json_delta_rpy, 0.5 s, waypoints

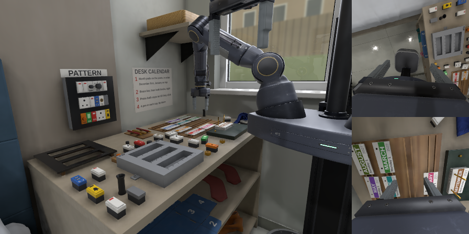R 12 -661 888, 0 0 -100, -31 95 0, 72. L 445 -35 1147, 0 0 -100, 0 -100 0, 110. Base. Camera 777 249 1093, -53 -82 -21, -84 54 -3

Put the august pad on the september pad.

{"right": {"position": {"x": 6.8, "y": -156.3, "z": -27.2}, "rotation": {"roll": -0.4, "pitch": -0.1, "yaw": 0.0}}, "left": {"position": {"x": 0.2, "y": -0.2, "z": -0.1}}, "base": {"forward": 0.0, "left": -0.1, "turn_left": 0.0}}
